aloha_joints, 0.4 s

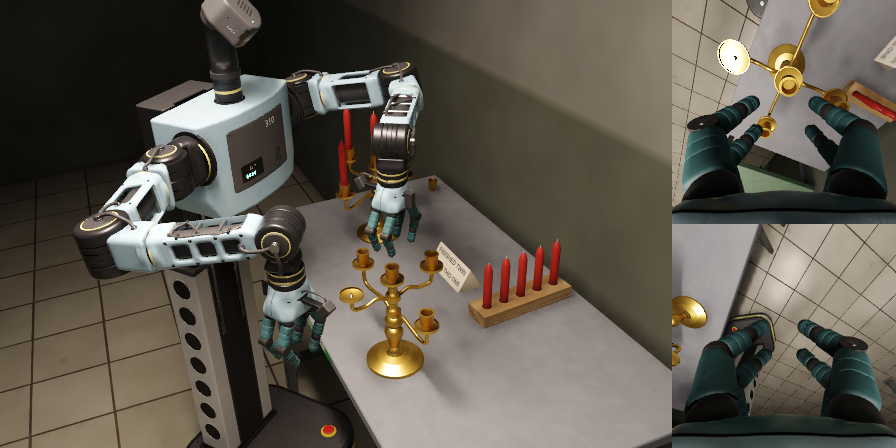R joints 93 72 -84 95 92 -98 120, 473 -399 1089, 0 0 -100, -13 -99 0, 28, tips 19 -22 131, 19 22 131, -19 22 131, -19 -23 131. L joints 102 10 -95 82 102 -88 -27, 464 -28 1089, 0 0 -100, 16 99 0, 50, tips 18 33 131, 19 -33 131, -19 -33 131, -19 33 131. Torso joints 770. Base. Camera 1039 -1097 1828, -48 72 -50, 85 52 -7
[1.780, 0.170, -1.663, 1.435, 1.785, -1.539, -0.474, 0.45, 0.018, 0.033, 0.131, 0.019, -0.033, 0.131, -0.019, -0.033, 0.131, -0.019, 0.033, 0.131, 1.617, 1.258, -1.468, 1.651, 1.598, -1.712, 2.096, 0.25, 0.019, -0.022, 0.131, 0.019, 0.022, 0.131, -0.019, 0.022, 0.131, -0.019, -0.023, 0.131, 0.770, 0.000, 0.000, 0.000]

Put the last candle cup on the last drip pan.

[1.823, 0.259, -1.683, 1.337, 1.822, -1.583, -0.407, 0.45, 0.018, 0.033, 0.131, 0.019, -0.034, 0.131, -0.019, -0.033, 0.131, -0.019, 0.033, 0.131, 1.618, 1.259, -1.467, 1.651, 1.598, -1.714, 2.095, 0.25, 0.019, -0.022, 0.131, 0.019, 0.023, 0.131, -0.019, 0.022, 0.131, -0.019, -0.023, 0.131, 0.770, 0.000, 0.000, 0.000]
